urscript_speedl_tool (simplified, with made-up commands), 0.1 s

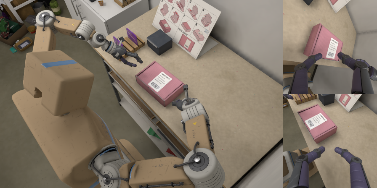R 96 952 550, -6 77 64, 100 0 10, 25, tips 0 -21 146, 0 21 147. L -123 953 794, 73 67 -12, 62 -73 -27, 42, tips 0 29 146, 0 -29 146. Base. Camera 1968, -9 84 53, 99 11 0

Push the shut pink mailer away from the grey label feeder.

right: speedl(in_tool([0.000, 0.000, 0.000, 0.00, 0.00, 0.00]), a=5)
right: rq_move(205)
right: set_thumb([0.000, 0.000, 0.000])
right: set_index([0.000, 0.000, 0.000])
left: speedl(in_tool([0.000, 0.000, 0.000, 0.00, 0.00, 0.00]), a=5)
left: rq_move(171)
left: set_thumb([0.000, 0.000, 0.000])
left: set_index([0.000, 0.000, 0.000])
set_base([0.000, 0.000, -0.11])
